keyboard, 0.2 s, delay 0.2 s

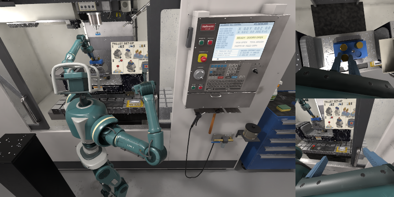R -41 433 795, -12 40 91, 96 -17 20, 110. L -573 455 1456, 13 93 33, 93 -1 -36, 21. Base. Camera 1886, -2 55 83, 100 3 0

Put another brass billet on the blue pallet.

L> d1 f6 x21
